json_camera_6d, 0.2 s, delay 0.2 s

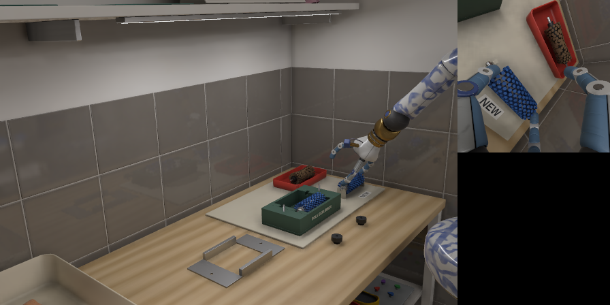R 397 58 1516, -44 63 63, 27 -58 77, 116, tips 0 -69 146, 55 31 147, -58 35 146. Base. Camera 586, -4 -96 -28
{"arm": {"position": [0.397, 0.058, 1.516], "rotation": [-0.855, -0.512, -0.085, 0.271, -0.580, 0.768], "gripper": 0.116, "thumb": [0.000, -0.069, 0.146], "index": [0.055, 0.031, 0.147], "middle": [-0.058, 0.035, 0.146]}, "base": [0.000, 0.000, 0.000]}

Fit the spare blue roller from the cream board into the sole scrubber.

{"arm": {"position": [0.397, 0.054, 1.515], "rotation": [-0.855, -0.512, -0.085, 0.271, -0.580, 0.768], "gripper": 0.068, "thumb": [0.000, -0.050, 0.149], "index": [0.030, 0.017, 0.146], "middle": [-0.032, 0.017, 0.147]}, "base": [0.000, 0.000, 0.000]}
